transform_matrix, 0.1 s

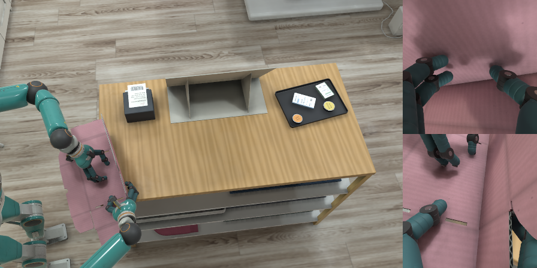R 543 -79 852, -9 84 -53, 92 28 27, 60, tips 0 -39 146, 12 40 147, -12 38 147. L 497 32 843, 40 -25 -88, 41 91 -7, 50, tips 0 34 146, 12 -35 147, -12 -30 147. Base. Camera 697 -610 2203, 14 45 -88, 96 -27 1
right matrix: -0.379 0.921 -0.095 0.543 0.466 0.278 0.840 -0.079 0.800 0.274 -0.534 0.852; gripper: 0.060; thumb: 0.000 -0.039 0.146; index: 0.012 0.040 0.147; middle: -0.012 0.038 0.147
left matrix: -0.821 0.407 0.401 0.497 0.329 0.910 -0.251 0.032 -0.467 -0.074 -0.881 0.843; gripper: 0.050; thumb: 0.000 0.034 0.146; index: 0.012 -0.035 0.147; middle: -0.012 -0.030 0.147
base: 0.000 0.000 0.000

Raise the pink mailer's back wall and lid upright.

right matrix: -0.377 0.921 -0.102 0.541 0.469 0.284 0.836 -0.077 0.799 0.268 -0.539 0.842; gripper: 0.045; index: 0.012 0.028 0.146
left matrix: -0.826 0.405 0.392 0.496 0.328 0.911 -0.251 0.033 -0.458 -0.079 -0.885 0.834; gripper: 0.029; thumb: 0.000 0.021 0.146; index: 0.012 -0.023 0.147; middle: -0.012 -0.018 0.147
